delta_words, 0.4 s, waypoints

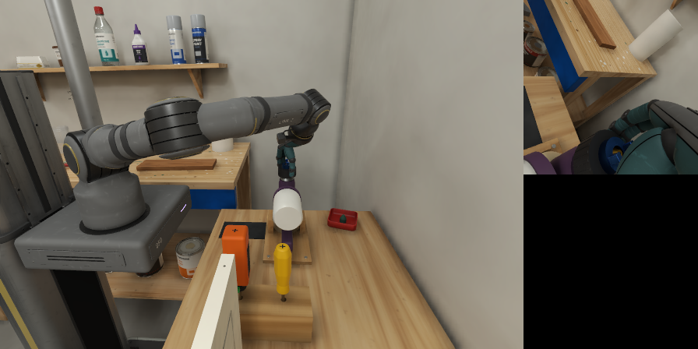R 66 275 691, 2 100 0, -37 1 93, 44, tips 13 11 105, 18 67 106, 3 67 106. Base. Camera 486, -1 38 92, 100 2 0

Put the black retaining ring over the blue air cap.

R down 1 away 1 cw 59 close 15t501525495i499485498m501490498 B500500500
